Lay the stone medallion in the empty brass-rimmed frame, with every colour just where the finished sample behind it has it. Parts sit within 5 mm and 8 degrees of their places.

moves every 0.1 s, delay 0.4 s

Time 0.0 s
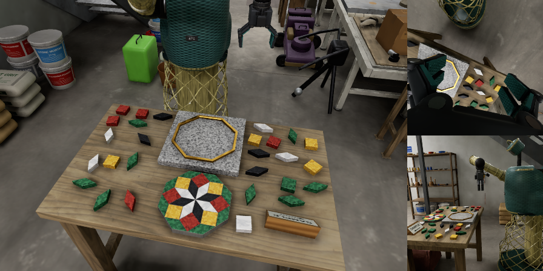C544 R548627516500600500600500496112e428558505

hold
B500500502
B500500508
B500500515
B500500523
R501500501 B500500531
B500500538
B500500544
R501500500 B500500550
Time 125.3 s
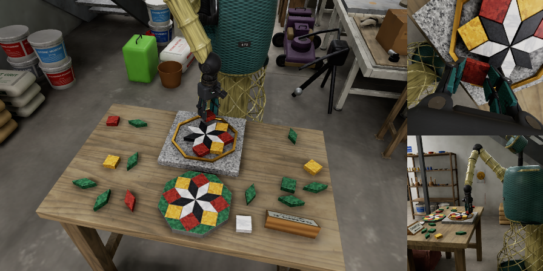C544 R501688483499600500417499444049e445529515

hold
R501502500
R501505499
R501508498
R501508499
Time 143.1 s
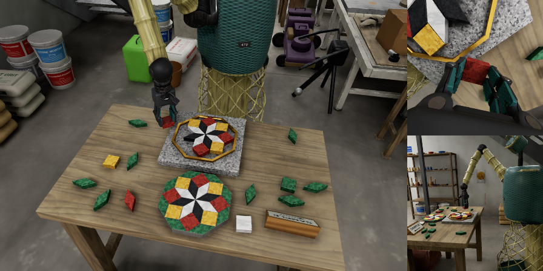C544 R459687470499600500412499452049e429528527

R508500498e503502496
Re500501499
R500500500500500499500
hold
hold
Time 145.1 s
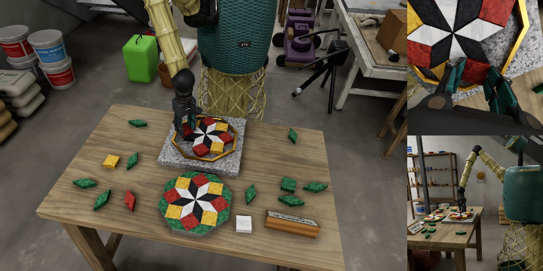C544 R476694464500600500417500444049e442532514

hold
R501500501
hold
hold
hold
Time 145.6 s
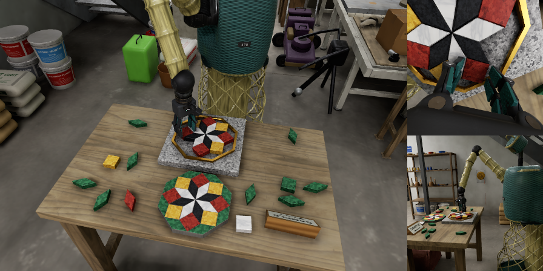C544 R476695464500600500417500444055e442533513

R494494497500502500500
R487489494500503500500
R475489488500506500500
R464493483500510500513
R458497479500513500500
R455499478500515501500
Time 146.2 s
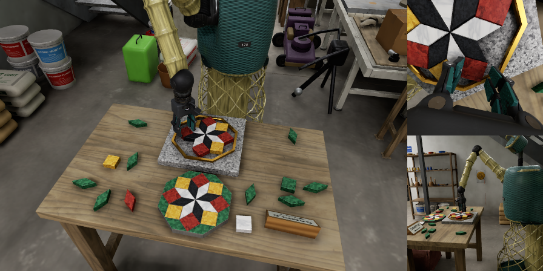C544 R475693464500600500416500446055e441533514

R454499478500517501500e482509503
R455500478500517501500e485510501
R454502478500517501500e486511500
R455503479500518501500e486512499
R454504478499518501500e487513497
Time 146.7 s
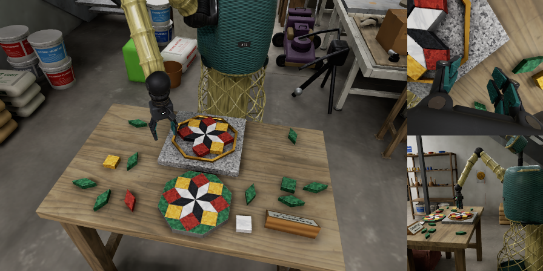C544 R453691453500600501406500466068e426536519

R455504478499517501500e488515496
R455505478500516501500e488517494
R457506479500514500500e488518493
R464507482499511500500e486518496
R471507487499508501500e480521501
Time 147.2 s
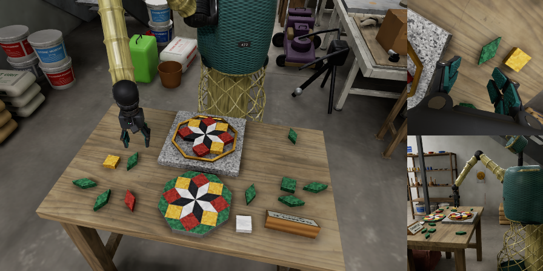C544 R428692441500600501400500499068e417543519

R480505490499505501500e484517501
R487504494500503501500
R495501497
hold
R501499501
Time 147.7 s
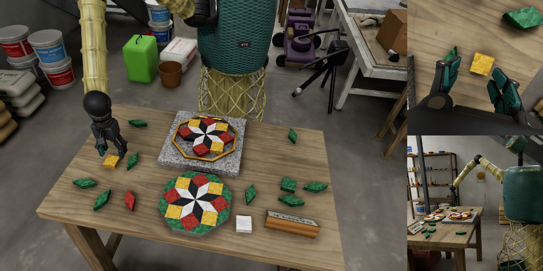C544 R407696431501600501402500521068e408554518

hold
hold
hold
hold
hold
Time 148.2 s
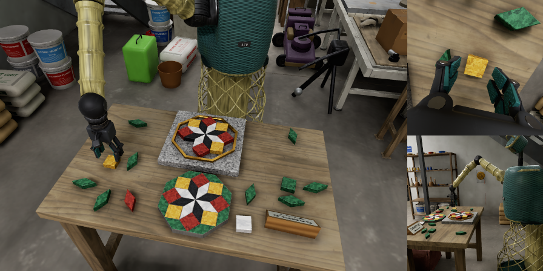C544 R405696430500600501403500522068e406557517

hold
R500504499
R500508499500499500500
R500512500
R501513500499499500500
R501511500
R501508501
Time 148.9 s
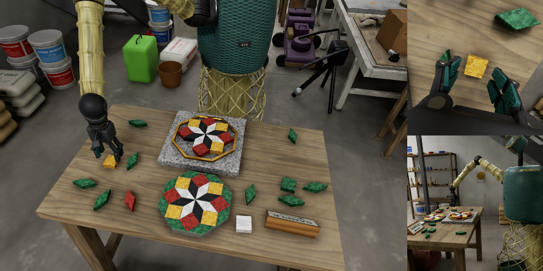C544 R405697430500600501403500522068e406557517

R500504500
R500501500
hold
R501499501500500500471
R501499500
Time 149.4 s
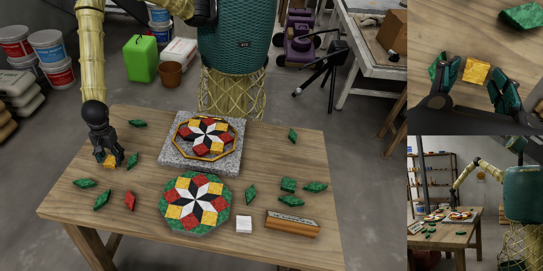C544 R405704429500600500402500521068e405561515

hold
hold
hold
hold
R501490500
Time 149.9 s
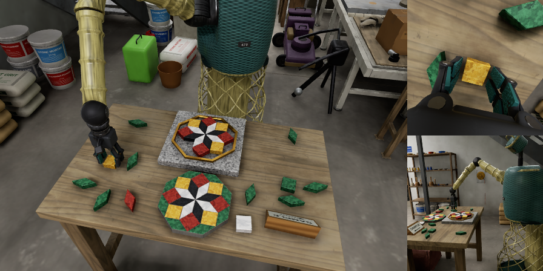C544 R405704429500600500402500521052e405562514

R503479501
R514470504
R526467507e515473508
R539472509e522471504
R548480511e524474501
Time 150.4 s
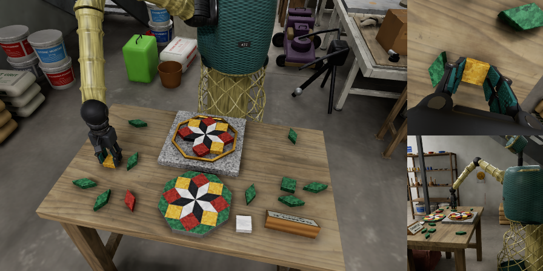C544 R405701429500600500402500521049e405561515

R551487512501499500500e526477498
R552491512e527480496
R553494512
R553496513
R553498513500499500500
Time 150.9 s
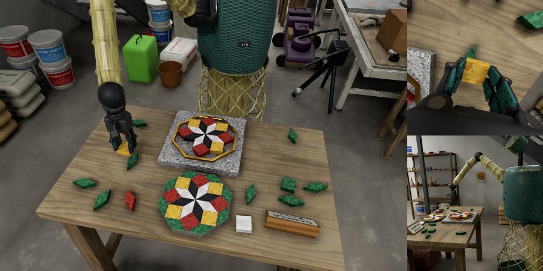C544 R423688434500600500402500521049e414547519

R553500513e533487491
R552501513e535488490
R550502512e525494492
R543503511e513500494
R534503508e512500494
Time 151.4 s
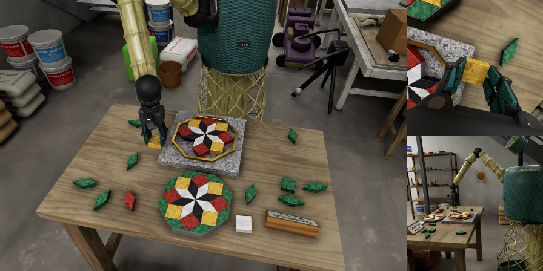C544 R452686441499600500402499519049e430537516

R525502506e512499495
R517501504e509499496
R509500502e504499498
Re501500500
hold
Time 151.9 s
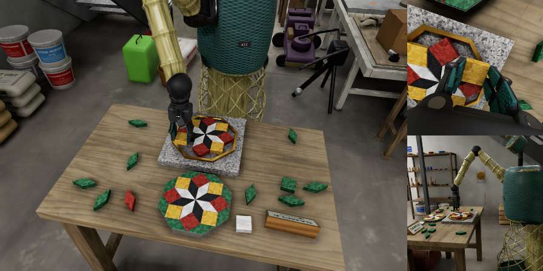C544 R475688447499600501402499519049e444534511

hold
hold
hold
hold
R500503500
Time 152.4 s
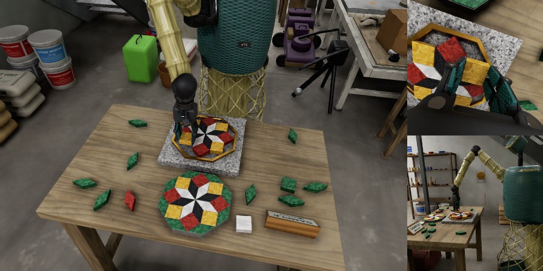C544 R479688448500600501402500519049e447533510

R501506500
R501508500
R501509501
R502508502
R504505502
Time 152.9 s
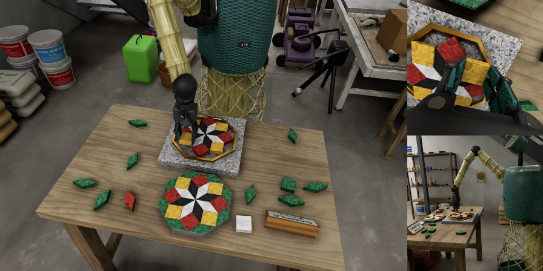C544 R479689448500600501402500519049e447534510

R503504502
R501505501
R500504501
R500502500500500500510
R501500500500500500506
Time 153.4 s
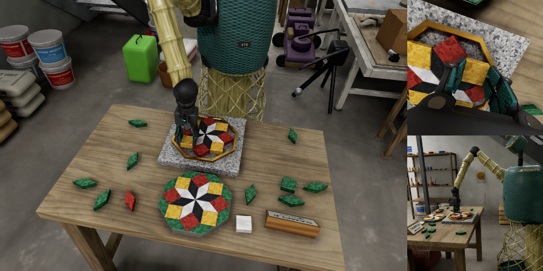C544 R480694448500600501402500519049e449536507

hold
hold
hold
hold
R505494496
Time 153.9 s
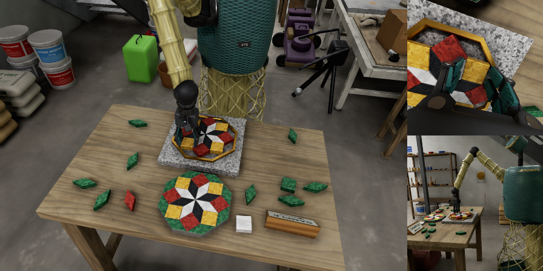C544 R480695448500600500402500519055e449537506

R511489490500499500500
R520489481500498500500e510501495
R529493473500497500500e516506487
R535497467500496500500e518512482
R537498464500496500500e520515481
R537499464500495500500e518518480
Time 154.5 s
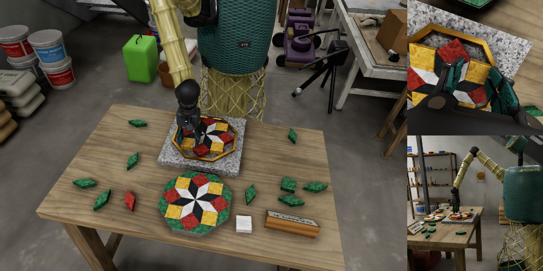C544 R482693446500600501402500519055e450536506

R538500465499495499500e508524479
R538502464499495499500e508526478
R537503464499495500500e516526478
R537504464499495500500e523524479
R538505465499495500500e526525480
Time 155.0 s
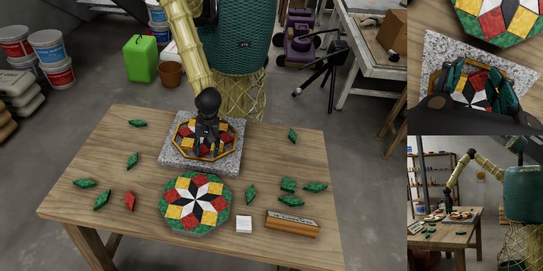C544 R500691429499600501401499511055e460543496

R537505465499495499500e526526481
R534506467499496499500
R529506471499497500500
R524506477499498500500
R518505484
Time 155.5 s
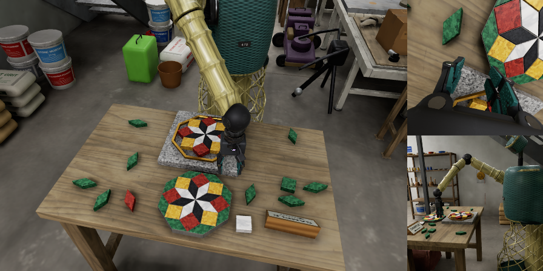C544 R522692409499600501400499502055e470558484

R511504490499499500500
R505502495
hold
hold
hold
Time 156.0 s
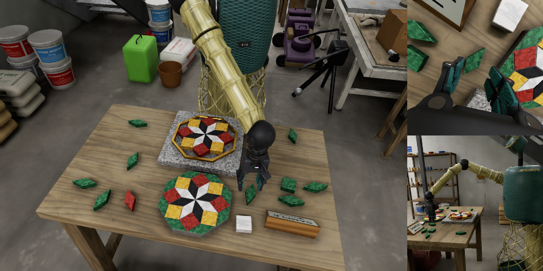C544 R537696395500600501400500497055e481570477

hold
R500504499
R500509499
R501512499
R501513499
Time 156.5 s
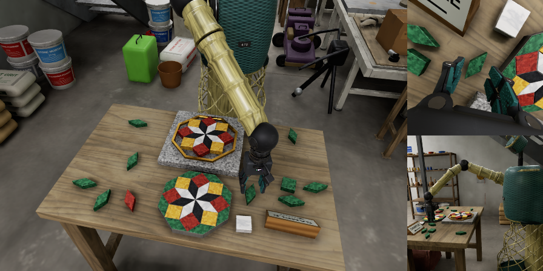C544 R538696393500600500400500496055e483572476

R500512500
R500509501
R500505501
hold
R500500500
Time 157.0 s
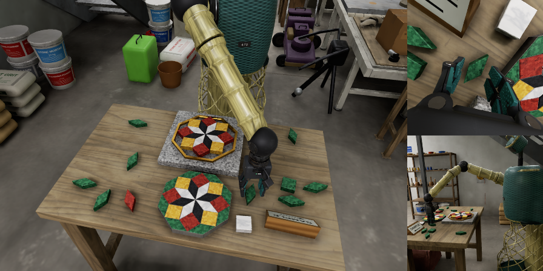C544 R538701393500600500400500496055e483575475

R500500500500500500469
R500500500
hold
hold
hold
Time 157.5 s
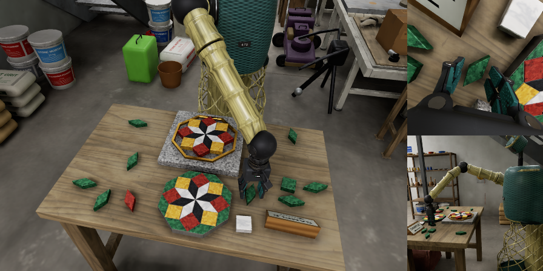C544 R538704393500600500400500496055e483577474

hold
R500490500
R500478500e499486506
R500465500e491484507
R500459502e482484508
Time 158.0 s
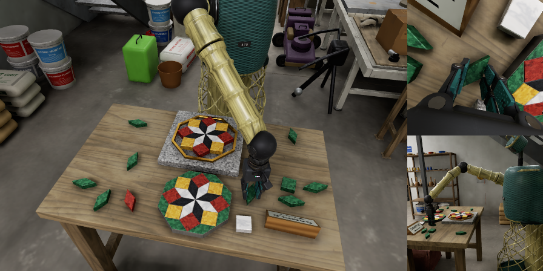C544 R538704393500600500400500496034e483577474

R493460508500504500500e481476512
R486467516501509500500e483471515
R482479522501513500500e485472516
R480490524500517500500e487474516
R480498524500518500500e490478514
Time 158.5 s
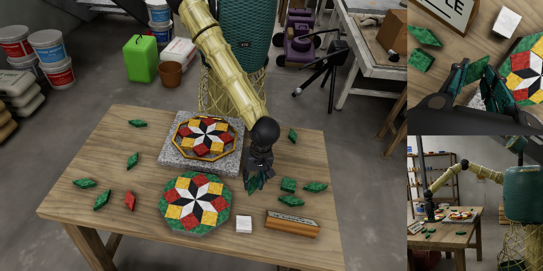C544 R537688393500600500400500497034e479570477

R480499523501518500500
R481500522501518500500e486487511
R482501521500518500500e482491509
R482502521500517500500
R483503520501518500500
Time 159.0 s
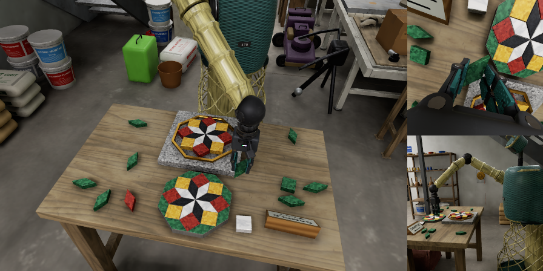C544 R527681406500600500403500525034e471555486

R484503521501518500500
R483504521500517501500
R481505522500517501500e488491510
R481506523500517500500e483494509
R481507522500514500500
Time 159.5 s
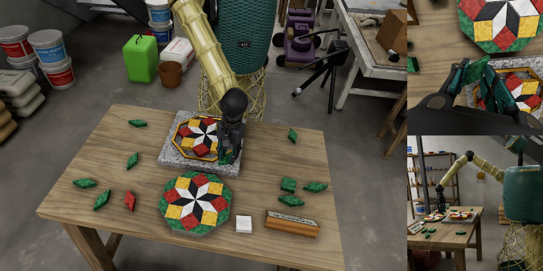C544 R517682417501600500418500557034e464548492

R484507519501511500500
R489507515501508500500
R493506510500506500500
R495503506
hold
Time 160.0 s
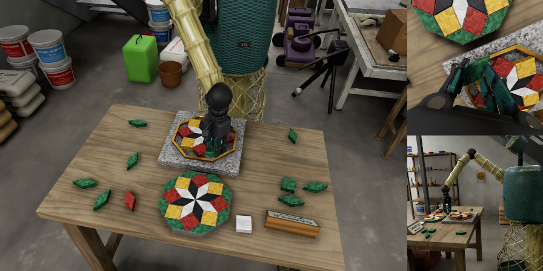C544 R506686429501600500438500578034e459542498

hold
hold
hold
R501503500
R501507500
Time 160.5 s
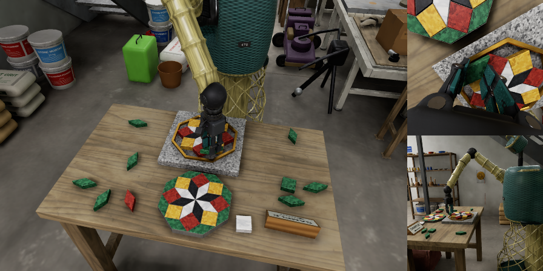C544 R503688432501600500444500583034e459541499

R500509500
R500509500
R499507502
R499506503
R499505502
R500506501
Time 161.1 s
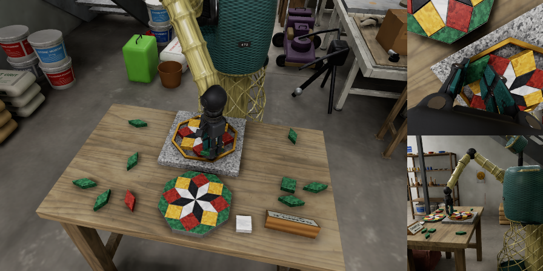C544 R504691432501600500444500583034e459542497

R500504501
R500501500500500500510
R500501500500500500506
hold
hold
